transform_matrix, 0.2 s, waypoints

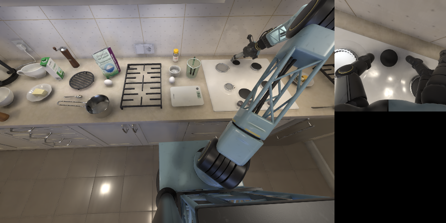R 842 -423 56, 51 7 -86, 24 -97 6, 87, tips 0 -56 176, 30 124 157, 0 54 178, -30 125 157. Base. Camera 6 200 712, 49 -2 -87, -5 -100 0
matrix: 0.825 0.243 0.510 0.842 0.239 -0.968 0.074 -0.423 0.512 0.061 -0.857 0.056; gripper: 0.087; thumb: 0.000 -0.056 0.176; index: 0.030 0.124 0.157; middle: 0.000 0.054 0.178; ring: -0.030 0.125 0.157
base: 0.000 0.000 0.000

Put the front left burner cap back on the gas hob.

matrix: 0.816 0.259 0.516 0.843 0.249 -0.964 0.090 -0.423 0.521 0.055 -0.852 0.040; gripper: 0.078; thumb: 0.000 -0.051 0.176; middle: 0.000 0.049 0.178
